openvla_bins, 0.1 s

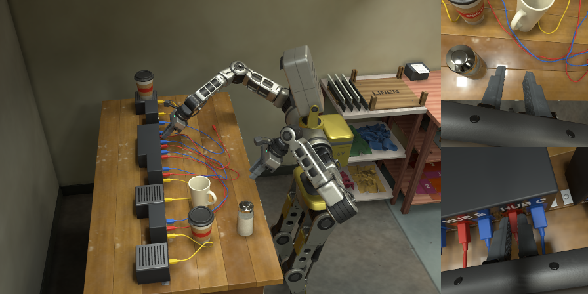R -251 -53 2132, -64 66 40, -14 -61 78, 10. L 115 91 1689, -57 64 51, 3 -61 79, 25. Base. Camera 2411, 0 -79 -61

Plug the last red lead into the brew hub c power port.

128 128 128 128 128 128 47 128 128 128 128 128 128 58 128 128 128
